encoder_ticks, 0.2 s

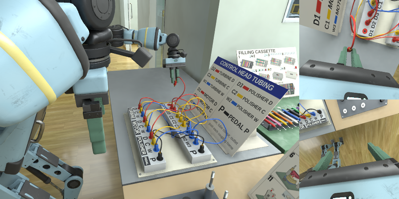R joints 162 85 -100 131 -62 114 -128, 299 -382 311, 0 0 -100, 0 -100 0, 110. L joints 118 26 -96 49 112 -79 -66, 672 213 132, 1 -31 -95, -100 -5 1, 14. Torso joints 410. Base. Camera 326 -694 525, 20 86 -47, 98 -22 1
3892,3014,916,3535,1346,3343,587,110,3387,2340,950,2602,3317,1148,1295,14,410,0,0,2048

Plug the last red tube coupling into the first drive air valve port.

3893,3014,917,3535,1347,3344,588,110,3355,2388,997,2736,3375,1228,1333,0,410,0,0,2048
